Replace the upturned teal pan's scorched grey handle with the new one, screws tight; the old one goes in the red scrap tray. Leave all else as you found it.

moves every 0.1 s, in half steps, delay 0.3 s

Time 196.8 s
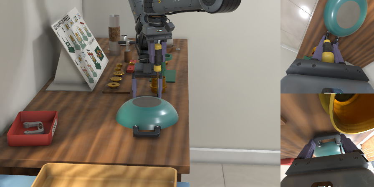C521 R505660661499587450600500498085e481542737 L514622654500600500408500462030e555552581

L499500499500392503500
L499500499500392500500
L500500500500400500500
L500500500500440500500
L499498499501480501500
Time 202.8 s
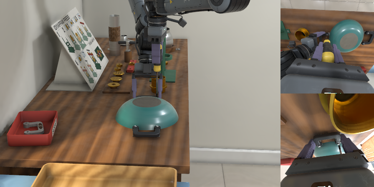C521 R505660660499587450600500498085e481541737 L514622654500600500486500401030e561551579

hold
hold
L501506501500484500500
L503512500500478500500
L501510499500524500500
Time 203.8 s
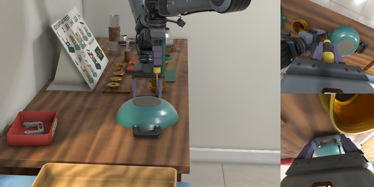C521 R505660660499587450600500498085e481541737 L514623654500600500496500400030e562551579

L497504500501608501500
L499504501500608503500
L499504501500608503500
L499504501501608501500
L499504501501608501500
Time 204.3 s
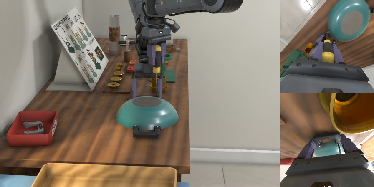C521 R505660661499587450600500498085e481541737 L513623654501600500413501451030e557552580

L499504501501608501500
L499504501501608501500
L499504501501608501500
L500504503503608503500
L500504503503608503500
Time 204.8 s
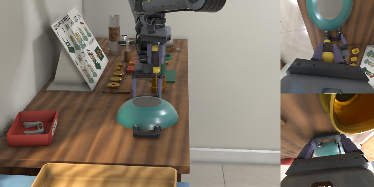C521 R505660661499587450600500498085e481541737 L513624655501600500413501549030e545552582

L501502501503608500500
L501502501503608500500
L503502500501608501500
L503502500500606500500
L503502500500608500500
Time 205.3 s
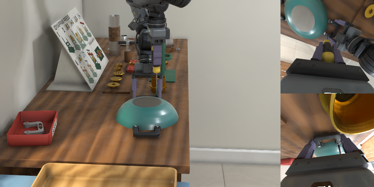C521 R505660661499587450600500498085e481541737 L513624655500600500496500600030e524546581

L503502497500608500500
L503502497501606501500
L502502496500596500500e462474509
L500496497500544500500
L500488500500486500500
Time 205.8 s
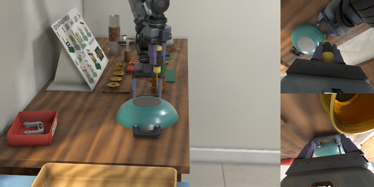C521 R505660661499587450600500498085e481541737 L514624655500600500583500556030e506537583

L500490500500436500500
L500496500500404500500
L499500499499394501500e561538489
L500500500499392501500
L501500499500392500500
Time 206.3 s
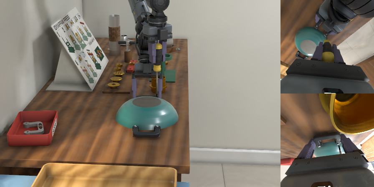C521 R505660661499587450600500498085e481542737 L514622655500600501582499557030e504535583

L499500499500392500500
L500500500500392500500e576532502
L500500500500392500500
L501500499500392500500e596528508
L499500501499392501500e613526509
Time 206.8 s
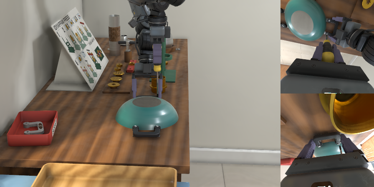C521 R505660660499587450600500498085e481542737 L514622655500600500492500600030e521545580

L504500499499392501500
L502500496499392501500
L496498498501392501500
L500498500501392501500
L500498500500392500500
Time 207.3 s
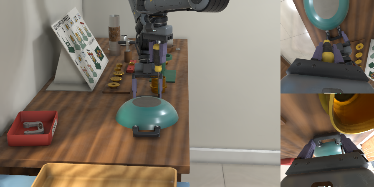C521 R505660660499587450600500498085e481542737 L514622655500600500410501543030e547552582

L500500500500392500500
L500500500501392501500
L500500500500394503500
L500498500500392500500
L500500500500392500500
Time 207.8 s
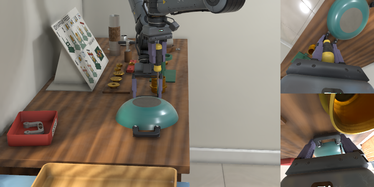C521 R505660660499587450600500498085e481542737 L514622654501600500418500443030e558552580

L500500497500392500500
L499500499499400501500
L500500500500440500500
L499498501501482501500
hold
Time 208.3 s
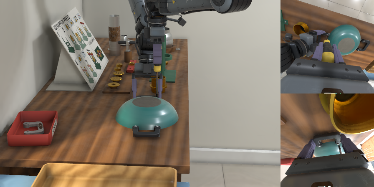C521 R505660660499587450600500498085e481542737 L514622654500600500507500400030e563551579

L500500500500500500500
hold
hold
L500504500500498500500
L500508500500484500500
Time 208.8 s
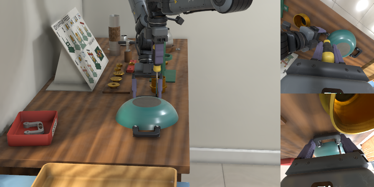C521 R505660660499587450600500498085e481542737 L514622654500600500524500403030e563551579

L501512501500480500500
L500508500500524500500
L499504499500578500500
L499504499500602500500
L499504499500608500500
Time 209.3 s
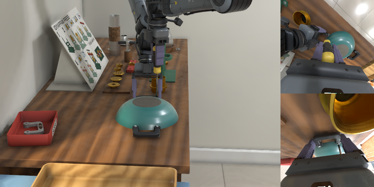C521 R505660660499587450600500498085e481541737 L514624654500600500530500405030e563551580

L496504498500608500500
L497504500500608503500
L497504500501608501500
L497504500501608501500
L496504501500608503500e453500500
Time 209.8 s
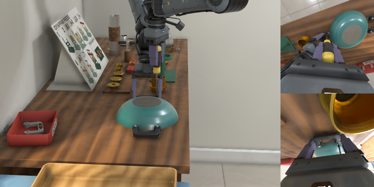C521 R505660661499587450600500498085e481541737 L513624654501600500439500421030e560552580

L496504501500608503500
L497504503501606501500
L497504503501606501500
L500504503503608503500
L500504503503608503500
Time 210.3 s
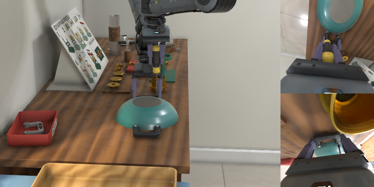C521 R505660661499587450600500498085e481542737 L513624655501600499401501510030e552552582

L500504503503608503500e407480483
L500504503501608501500
L500504500503608500500
L504504499503608500500
L504504499503608500500
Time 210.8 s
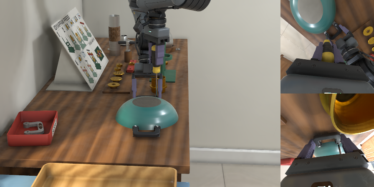C521 R505660661499587450600500498085e481541737 L513624656500600499456501590030e535550582

L504504499500608500500
L503504497500608500500
L504504496501608501500
L503504494501606501500
L502502496500596500500
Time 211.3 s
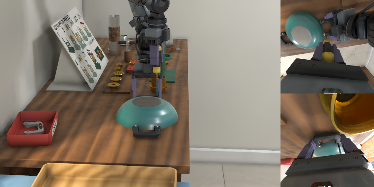C521 R505660661499587450600500498085e481542737 L514624656500600500554500584030e514541582

L500496497499546501500
L499488499499488501500
L500490500500438500500e534524487
L500496500500406500500
L500500497500394500500
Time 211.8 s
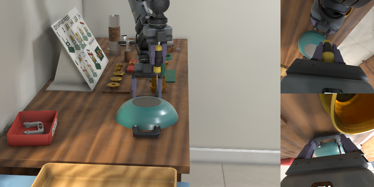C521 R505660661499587450600500498085e481542737 L514623655500600500595500531030e501533584

L499500499500392500500
L499500499500392500500
L500500500499392501500
L501500499499392501500
L501500499500392500500e576530502
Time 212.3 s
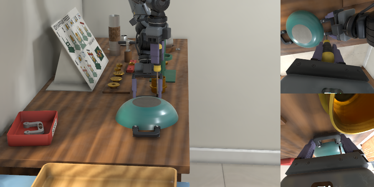C521 R505660660498587450600500498085e481542737 L514622655500600501533499594030e514541580

L499500499500392500500
L500500500500392500500e595524507
L500500500500392500500
L503500497499392501500
L497500497500392503500
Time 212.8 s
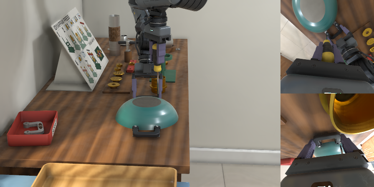C521 R505660660498587450600500498085e481542737 L514622655500600500435500576030e533549581

L500500500501392501500
L500498500500392500500
L499498501500392500500
L499500499500394503500
L499500499500394503500
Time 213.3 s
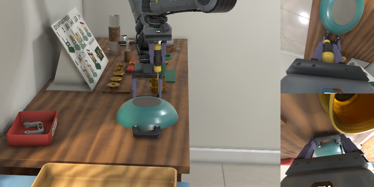C521 R505660660498587450600500498085e481542737 L514622654500600500402500482030e552552581

L500498500500392500500
L500498500500392500500
L501500499500392500500
L499500499501400501500
L500500500501440501500
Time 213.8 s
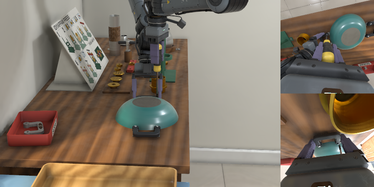C521 R505660660498587450600500498085e481542737 L514622654501600500466500406030e560552580

L500500500500480500500
hold
hold
L500506500499486501500
L501512501500478503500
